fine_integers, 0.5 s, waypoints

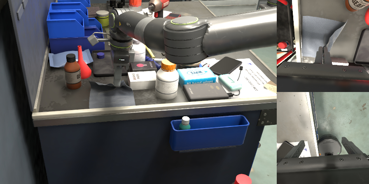R 595 65 992, 0 0 -100, 0 -100 0, 110. L 346 715 957, -2 10 -99, 100 0 -2, 2. Camera -534 794 1496, 82 -14 -55, -15 -99 3
59542,6515,99245,31398,1,-32,11000,34568,71539,95702,-21610,-21584,-847,222

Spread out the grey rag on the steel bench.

59628,6502,99186,31408,5,-16,11000,34605,71551,95653,-21586,-21554,-779,371
